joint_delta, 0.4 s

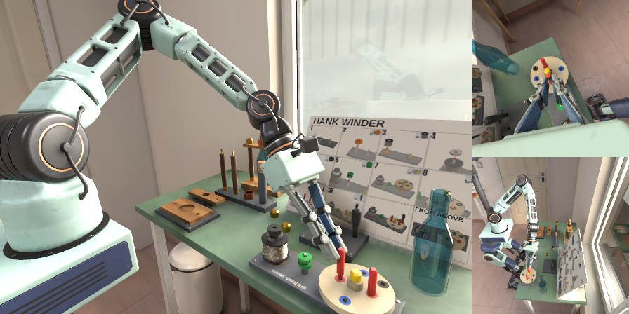R joints -23 50 -66 125 26 22 53, 324 -352 875, -16 -56 -81, -97 25 1, 11. Torso joints 313. Base. Camera -71 -485 1157, 73 62 -27, 63 -77 -8

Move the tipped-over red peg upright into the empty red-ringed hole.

R508505513501506490501496 B500500500
